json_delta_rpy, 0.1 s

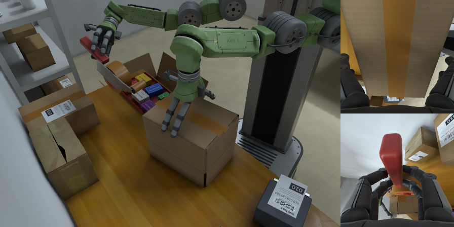R 568 -461 1044, 85 49 -18, 0 -34 -94, 15, tips 18 -15 146, 18 16 145, -18 17 145, -18 -14 147. L 565 -65 946, 0 -1 -100, -100 2 0, 126, tips 18 101 127, 18 -102 129, -18 -102 129, -18 102 129. Base. Camera 1056 298 1536, -54 -49 -69, -62 78 -7

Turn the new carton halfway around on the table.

{"right": {"grip": 0.00}, "left": {"position": {"x": -0.4, "y": -0.3, "z": -8.4}, "thumb": {"thumb_x": 0.0, "thumb_y": -3.3, "thumb_z": 2.2}, "index": {"index_x": 0.0, "index_y": 3.3, "index_z": 2.0}, "middle": {"middle_x": 0.0, "middle_y": 3.3, "middle_z": 2.0}, "ring": {"ring_x": 0.0, "ring_y": -4.3, "ring_z": 2.3}}}
